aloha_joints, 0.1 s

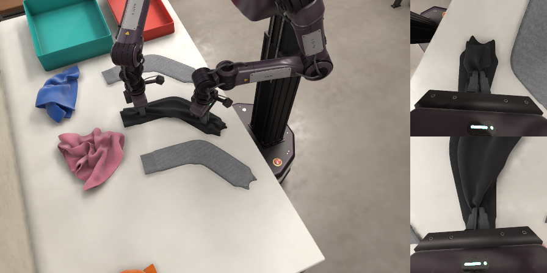R joints 72 -6 -110 47 -65 -1 150, 509 33 840, 0 0 -100, 7 100 0, 4. L joints -25 7 -15 116 10 -91 -48, 313 165 841, 0 0 -100, 82 57 0, 3. Torso joints 845. Base. Camera 610 881 1919, -21 -50 -84, -91 40 -2
[-0.432, 0.127, -0.269, 2.031, 0.174, -1.581, -0.846, 0.03, 1.254, -0.111, -1.919, 0.814, -1.131, -0.026, 2.620, 0.04, 0.845, 0.000, 0.000, 0.000]

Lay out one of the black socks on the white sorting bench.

[-0.433, 0.123, -0.263, 2.029, 0.173, -1.580, -0.851, 0.40, 1.254, -0.113, -1.919, 0.811, -1.133, -0.024, 2.619, 0.40, 0.845, 0.000, 0.000, 0.000]
